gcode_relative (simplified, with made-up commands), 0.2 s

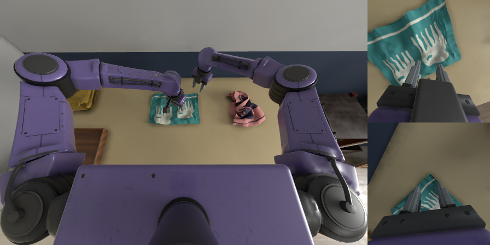R 608 -88 889, 3 10 -99, -57 -81 -10, 42. L 469 25 899, 10 -13 -99, -57 -82 5, 42. Base. Head 0 66. Camera 110 0 1480, 41 0 -91, 0 -100 0

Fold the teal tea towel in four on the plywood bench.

T1 G91 G1 X-1.3 Y2.4 Z-6.7 A-0.8 B-0.3 C7.2 S41.9
T2 G91 G1 X-10.1 Y-21.9 Z-9.3 A2.2 B1.3 C7.3 S42.4
